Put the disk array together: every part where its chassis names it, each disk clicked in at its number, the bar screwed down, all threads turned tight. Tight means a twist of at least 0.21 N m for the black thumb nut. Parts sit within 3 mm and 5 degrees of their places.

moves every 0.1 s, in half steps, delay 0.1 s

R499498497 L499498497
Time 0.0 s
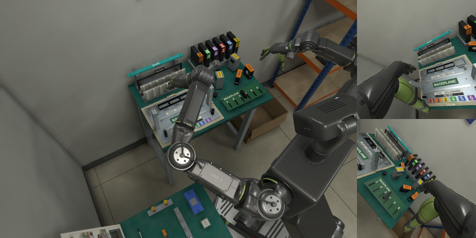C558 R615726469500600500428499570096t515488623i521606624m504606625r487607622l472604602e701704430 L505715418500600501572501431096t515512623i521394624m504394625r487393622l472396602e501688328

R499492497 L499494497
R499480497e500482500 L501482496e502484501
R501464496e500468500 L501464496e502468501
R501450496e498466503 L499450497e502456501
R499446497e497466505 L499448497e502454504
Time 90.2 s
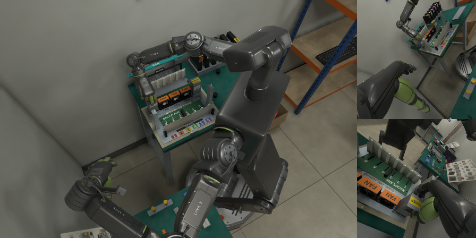C558 R461760442499600501544501410034t514521624i525570626m505570625r490543556l478542551e518691464 L438714318501600501501501400096t515512623i521394624m504394625r487393622l472396602e497691261

R504514501
R504514501
hold
hold
hold
R504504501t505537487i497480494m500484494
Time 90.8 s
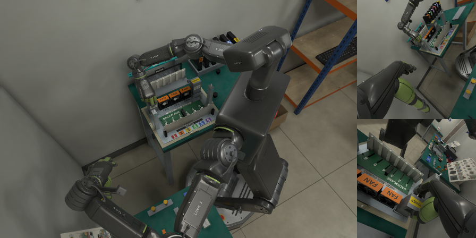C558 R462763442499600501544501410034t514521624i525570626m505570625r490543556l478542551e518693464 L438714318500600501501501400096t515512623i521394624m504394625r487393622l472396602e497691261

R504512501t506541484i496478493m500482493
R504518501t506542483m500481492
R504522501
R504528501
R504530501t505541483i497477492
R504532501
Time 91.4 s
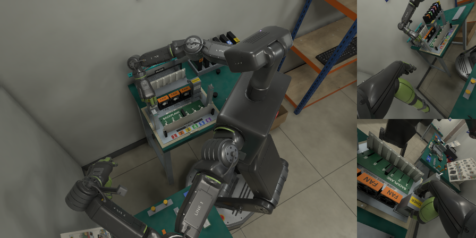C558 R461764442499600501544501410033t515521624i524570626m507570625r490543556l478542551e518694463 L439714318500600501501501400096t515512623i521394624m504394625r487393622l472396602e497691261

R504534501
R504534501
R504532501
R503518502
R503504502
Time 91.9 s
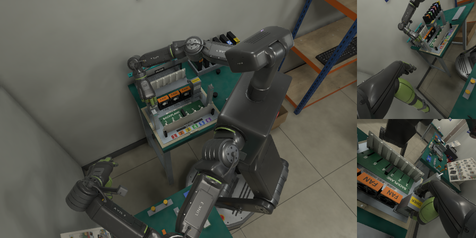C558 R462764442499600501544502410033t514520624i523568625m506569624r490543556l478542551e517695462 L439714318500600501501501400096t515512623i521394624m504394625r487393622l472396602e497691261

R503496502
R503490502
R504488501
hold
hold
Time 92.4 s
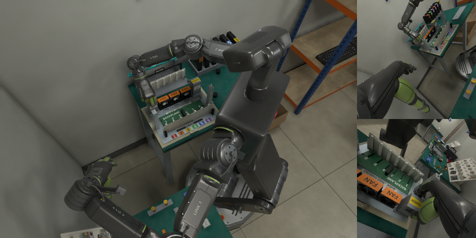C558 R462763442500600501544501410033t514521624i523569625m506569624r490543556l478542551e518694464 L438714318501600501501501400096t515512623i521394624m504394625r487393622l472396602e497691261

hold
R503492499t504533490i499483495m499485495
Rt501512498i500494499m500495499
R504492501t500499500i500501500m500501500
Rt500497500i499503500m500503500
Rt500496499i499505499m500505499
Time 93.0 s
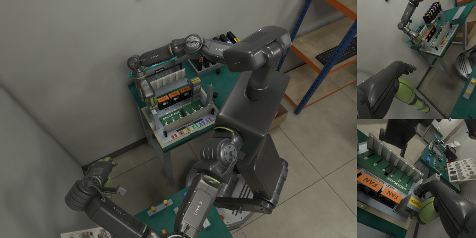C558 R462763442499600501544501410038t514518624i523571626m506572625r490543556l478542551e518693464 L438714318500600501501501400096t515512623i521394624m504394625r487393622l472396602e497691261

Rt500491500i500511500m500511500r500498504l500498504
Rt501494500i500509500m500508500r500499504l500499503
Rt501497500i501505500r500498507l501498506
R503496499t501501500l501500503
R504474501r500500503l500500503
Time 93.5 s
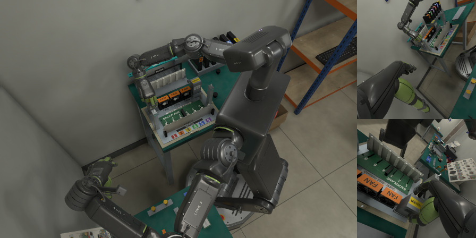C558 R462762442499600501544501410054t515512624i524581625m506581625r490541563l478540556e518693464 L438714318501600501501501400096t515512623i521394624m504394625r487393622l472396602e497691261

R505452503500498500500t500508500i500494500m500495500r500500504l500499503
R509442508500486500500t500513500i500488500m500489500
R514442515500472500500i500488500m500489500
R519452522500458500500t500510500i500488500m500489500l501500501
R521466529500448500500t500508500i500495500m500496500
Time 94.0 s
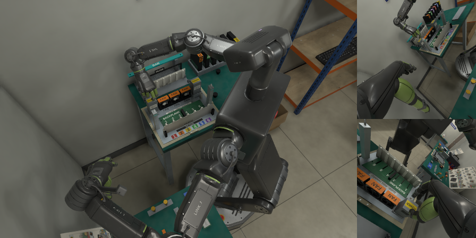C558 R464749445499600501560501420028t515525624i524567625m506569625r490540566l478539559e518686464 L438714318500600501501501400096t515512623i521394624m504394625r487393622l472396602e497691261

R523478530500444500500t500502500i500495500m500496500
R524484533500444500500t500502500m500496500
R524488533498444499500t500502500m500498500r500500499
R521490533500442500500t501515496i499492498m500494498r500500497l500501498
R519494532500442500500t500503499i500498499m500498499r500500499l500500499
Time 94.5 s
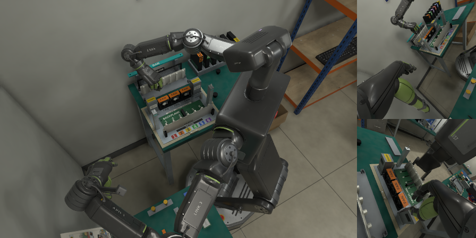C558 R469745453499600500592501461014t515533623i524561625m506563625r490541565l479539559e517683461 L438714318501600501501501400096t515512623i521394624m504394625r487393622l472396602e497691261

R518496531500442500500t501511497i499495498m500493498r500500498l500500498e499480494
R516498533500444500500t499494502i500505501m500502501r500500501l500500501
R515496534500444500500
R515500534500444500500m500504502
R513500535500442500500
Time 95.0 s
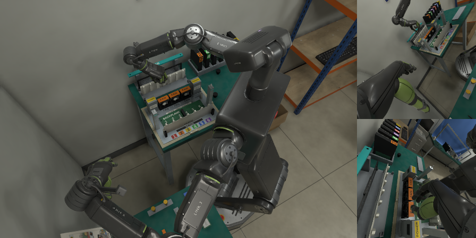C558 R472745462499600500599501513015t515532624i523563625m506562625r490541566l478539559e518677464 L438714318501600501501501400096t515512623i521394624m504394625r487393622l472396602e497691261

R511502534500442500500
R510502536500444500500
R508504534500444500500
R508504534500444500500
R505504535499442502500
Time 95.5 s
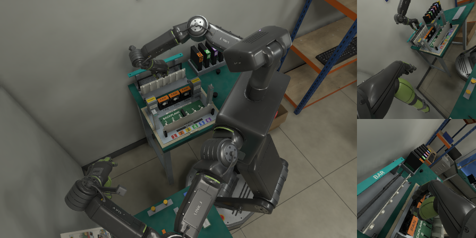C558 R474746471500600500578500562016t515531624i523563625m506563625r490541566l478539559e523672470 L438714318501600501501501400096t515512623i521394624m504394625r487393622l472396602e497691261

R504504537499442502500
R504506537500444500500e526494532
R503506536502444501500e530496535
R500508536502444501500
R499508538500444500500
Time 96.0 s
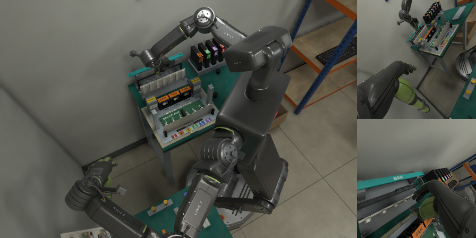C558 R474748480500600500540500591016t515531624i523563625m506563625r490541566l478539559e529669477 L438714318501600501501501400096t515512623i521394624m504394625r487393622l472396602e497691261

R499510538499444502500
R499510538499444502500e542504541
R499510538500442500500e546514543
R496512538500444500500e545512537
R494514537501446503500e544514535
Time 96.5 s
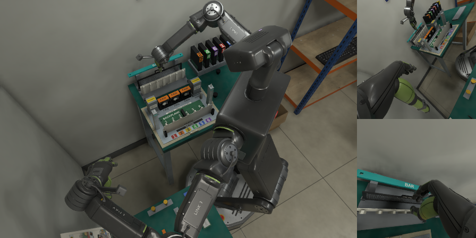C558 R473752491501600500483500599016t515531624i523563625m506563625r490541566l478539559e542670489 L438714318501600501501501400096t515512623i521394624m504394625r487393622l472396602e497691261

R494514534501450503500e544524535
R495516525499462502500e533530527
R497514519499474502500
R500508510500486500500
hold
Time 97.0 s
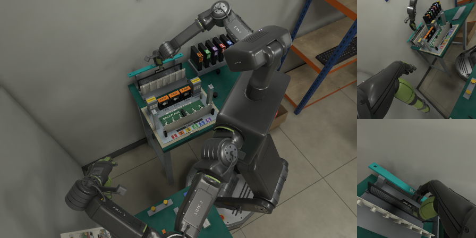C558 R471756497500600500454500589016t515531624i523563625m506563625r490541566l478539559e549675495 L438714318500600501501501400096t515512623i521394624m504394625r487393622l472396602e497691261

hold
hold
R501514498501500503500
R501532498t500504500i500496500m500495500
R501540498501500503500
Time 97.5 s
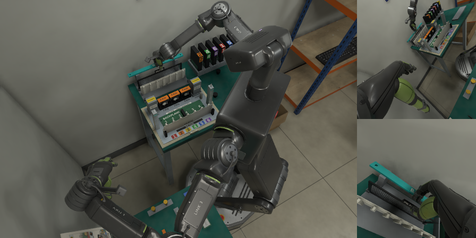C558 R471758497500600501453499588016t515532624i523563625m506563625r490541566l478539559e549675495 L438714318500600501501501400096t515512623i521394624m504394625r487393622l472396602e497691261

R502534501t500504500i500495500m500495500
R503520499t500504500i500495500m500494500
Ri500495500m500495500
Rt500504500i500495500m500494500
Rt500500501i500495500m500499499
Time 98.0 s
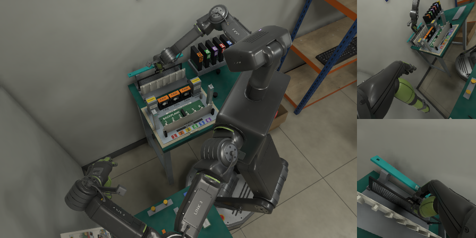C558 R471764497499600501453499588002t515537624i523555625m506554626r490541566l478539559e547679494 L438714318501600501501501400096t515512623i521394624m504394625r487393622l472396602e497691261

Rt501509497i499496498m499495497
Rt504529486i497488494m498486492r500500498l501500498
Rt507544471i495480488m498479486r500500497
Rt508546468i495477487m500476484l501500497
R503496502r500500497
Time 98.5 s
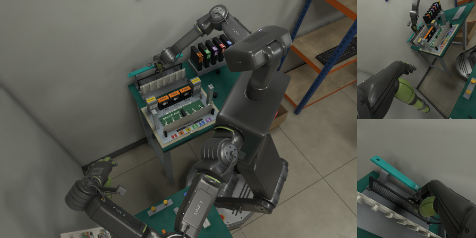C558 R471764497499600501453499588000t514540623i523553625m504553625r490541563l479539558e547679494 L438714318501600501501501400096t515512623i521394624m504394625r487393622l472396602e497691261

R502480501t508544469r500500497l501500498
R503460499l500500498
R503448499r500500497l500500498
R506444499
R508432491i494476486r500501497l500501498
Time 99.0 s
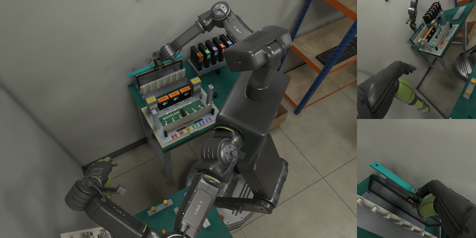C558 R471755497498600501453498588000t515541623i523553625m506553625r490540559l479539554e550674495 L438714318501600501501501400096t515512623i521394624m504394625r487393622l472396602e497691261

R515420478
R525412459
R536412440t507543470r500501498l500501498e519444493
R544418424499500502500
R551430414
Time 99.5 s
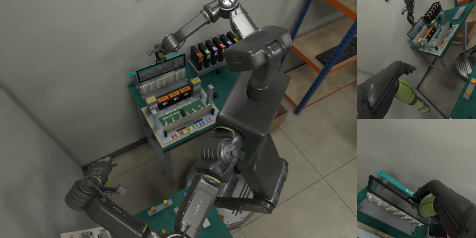C558 R478733484498600501453498588000t516541623i524553625m506553625r490542556l478541551e556661495 L438714318501600501501501400096t515512623i521394624m504394625r487393622l472396602e497691261

R553442408r499501499l500501500
R555452404500500500500
R557462401
R558468399499500502500e478460468
R559476395
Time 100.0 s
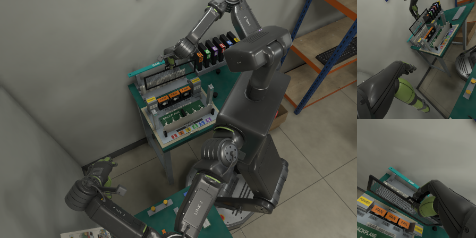C558 R492721458496600501453497588000t516541623i524553625m506553625r490543555l478542551e554651490 L438714318501600501501501400096t515512623i521394624m504394625r487393622l472396602e497691261

R559484395
R559498395
R559508395497500501500
R557526401e428486425
R552544409
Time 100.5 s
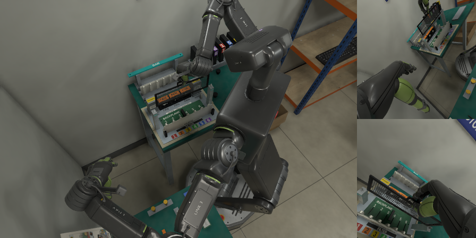C558 R505720433495600500454497588000t516541623i524553625m506553625r490543555l478542551e544645478 L438714318501600501501501400096t515512623i521394624m504394625r487393622l472396602e497691261

R540560430
R529570454499498502500
R516564480
R509550494
R504526501498500499500
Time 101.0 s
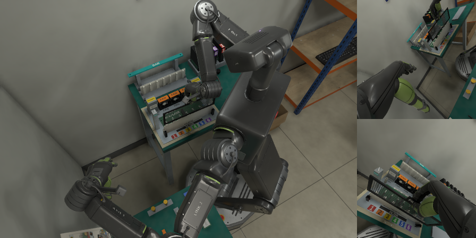C558 R512738419494600500453497588000t516541623i524553625m506553625r490543555l478542551e524652461 L438714318501600501501501400096t515512623i521394624m504394625r487393622l472396602e497690261

hold
R503498499
Rt506543470
R503500499
R500514500503500499500
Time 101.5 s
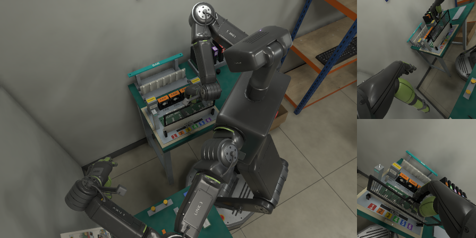C558 R513739419495600500453498588000t515541623i524553625m506553625r490543555l478542551e524653460 L438714318500600501501501400096t515512623i521394624m504394625r487393622l472396602e497691261

R500532500504498501500
R501540498e475542483
R501536498502500501500e478554497
R503522499e486540503
hold
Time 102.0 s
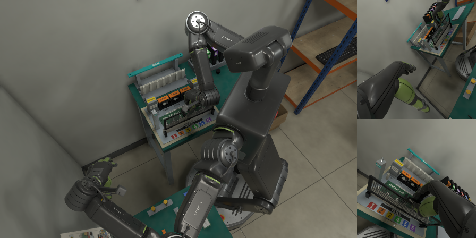C558 R512748419495600503452495588000t515541623i524553625m506553625r490543555l478542551e519661458 L438714318501600501501501400096t515512623i521394624m504394625r487393622l472396602e497691261

hold
hold
R503500502
R502502504
R503504502
R503506502
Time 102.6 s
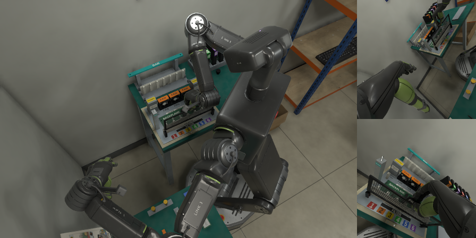C558 R512748419495600503452495588000t515541623i524553625m506553625r490543555l478542551e519663458 L438714318500600501501501400096t515512623i521394624m504394625r487393622l472396602e497691261

R504510501
R504512501
R506510502
R508506503
R506510502501500498500e495516497
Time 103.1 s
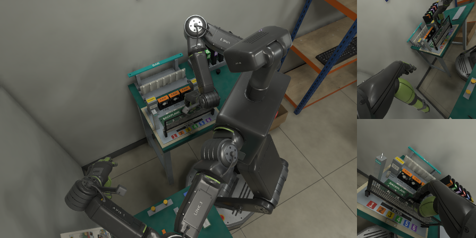C558 R513751419495600503452495588000t515541623i524553625m506553625r490543555l478542551e518666458 L438714318500600501501501400096t515512623i521394624m504394625r487393622l472396602e497691261

R500514500502500497500e493526503
hold
Rt505543471i494475486
R503498499
hold
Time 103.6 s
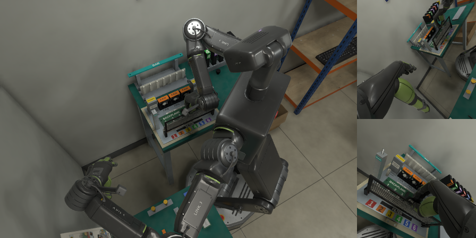C558 R512754420496600504452495588000t515541623i523553625m506553625r490543555l478542551e517669458 L438714318501600501501501400096t515512623i521394624m504394625r487393622l472396602e497691261

R503500499
R501510496504500498500e492526494
R500522493508500496500e486550488
R500532493507500497500e487562494
R502536497e494566501
